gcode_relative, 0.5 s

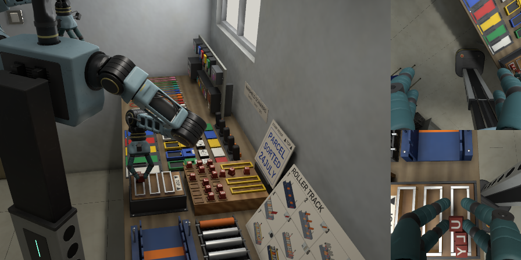R 180 -219 72, -37 -26 -89, -57 82 0, 14, tips 19 -15 131, 19 15 131, -19 16 131, -19 -16 131. L 352 214 464, 0 0 -100, 0 -100 0, 112, tips 19 66 131, 19 -66 131, -19 -66 131, -19 66 131. Base. Camera -768 -871 911, 79 36 -49, 42 -91 2

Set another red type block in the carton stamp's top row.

T1 G91 G1 X0.0 Y2.0 Z-2.9 A0.0 B0.0 C0.0 S13.8
T1 M100 (middle) 0.0 -1.6 -0.2
T1 M100 (ring) 0.0 1.0 -0.3
